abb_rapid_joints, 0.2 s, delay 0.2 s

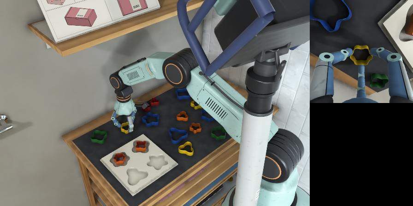R joints -8 54 66 -1 55 -97, 626 95 899, 0 0 -100, -28 96 0, 50, tips 0 -33 146, 28 16 147, -29 17 147. Torso joints 312. Base. Camera -254 628 1823, 62 -49 -62, -64 -77 -3
MoveAbsJ [-8.5,54.4,66.1,-0.8,54.7,-97.2], vmax, fine, tool0;
g_MoveTo 50.2;
Set_thumb [0.0,-33.0,146.4];
Set_index [28.3,16.4,146.8];
Set_middle [-29.1,16.6,146.5];
Set_torso [312.5];
Set_base [0.0,0.0,0.0];

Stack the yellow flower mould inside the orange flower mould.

MoveAbsJ [-8.4,54.9,65.8,-0.8,54.7,-97.1], vmax, fine, tool0;
g_MoveTo 31.7;
Set_thumb [0.0,-27.6,146.4];
Set_index [22.2,12.8,145.2];
Set_middle [-23.1,13.2,144.9];
Set_base [-0.2,0.0,0.0];
